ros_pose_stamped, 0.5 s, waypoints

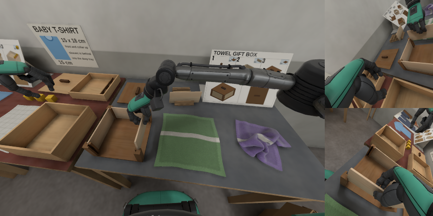R 391 61 135, -8 -8 -99, 11 99 -9, 3, tips 15 39 123, 22 57 122, 4 56 121, -10 40 66, -21 39 59. L 473 417 236, 13 -16 -98, -64 74 -21, 32, tips 15 -23 124, 24 -71 126, 6 -70 125, -10 -40 66, -21 -39 59. Base. Head -3 40. Camera 141 -4 489, 67 -3 -74, -4 -100 1
right_pose: {position: {x: 0.3906, y: 0.0613, z: 0.1353}, orientation: {x: -0.059, y: -0.997, z: 0.043, w: 0.037}}
right_gripper: {position: 0.0027}
right_thumb: {thumb_x: 0.0154, thumb_y: 0.0388, thumb_z: 0.1234}
right_index: {index_x: 0.0215, index_y: 0.0567, index_z: 0.1225}
right_middle: {middle_x: 0.0037, middle_y: 0.0562, middle_z: 0.1212}
right_ring: {ring_x: -0.0098, ring_y: 0.0403, ring_z: 0.0658}
right_little: {little_x: -0.0212, little_y: 0.0390, little_z: 0.0594}
left_pose: {position: {x: 0.4725, y: 0.4170, z: 0.2364}, orientation: {x: -0.345, y: 0.933, z: -0.099, w: 0.031}}
left_gripper: {position: 0.0323}
left_thumb: {thumb_x: 0.0151, thumb_y: -0.0232, thumb_z: 0.1239}
left_index: {index_x: 0.0239, index_y: -0.0706, index_z: 0.1256}
left_middle: {middle_x: 0.0058, middle_y: -0.0704, middle_z: 0.1248}
left_ring: {ring_x: -0.0102, ring_y: -0.0400, ring_z: 0.0662}
left_little: {little_x: -0.0215, little_y: -0.0387, little_z: 0.0593}
base: {forward: 0.0000, left: 0.0000, turn_left: 0.000}
head: {pan: -0.045, tilt: 0.700}

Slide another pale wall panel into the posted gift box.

right_pose: {position: {x: 0.3902, y: 0.0618, z: 0.0729}, orientation: {x: -0.058, y: -0.997, z: 0.043, w: 0.036}}
right_gripper: {position: 0.0000}
right_thumb: {thumb_x: 0.0163, thumb_y: 0.0476, thumb_z: 0.1203}
right_index: {index_x: 0.0217, index_y: 0.0521, index_z: 0.1207}
right_middle: {middle_x: 0.0040, middle_y: 0.0522, middle_z: 0.1192}
right_ring: {ring_x: -0.0098, ring_y: 0.0403, ring_z: 0.0656}
right_little: {little_x: -0.0206, little_y: 0.0393, little_z: 0.0600}
left_pose: {position: {x: 0.4727, y: 0.4169, z: 0.2363}, orientation: {x: -0.345, y: 0.933, z: -0.099, w: 0.031}}
left_gripper: {position: 0.0326}
left_thumb: {thumb_x: 0.0152, thumb_y: -0.0229, thumb_z: 0.1239}
left_index: {index_x: 0.0238, index_y: -0.0704, index_z: 0.1249}
left_middle: {middle_x: 0.0058, middle_y: -0.0698, middle_z: 0.1249}
left_ring: {ring_x: -0.0103, ring_y: -0.0409, ring_z: 0.0658}
left_little: {little_x: -0.0208, little_y: -0.0387, little_z: 0.0599}
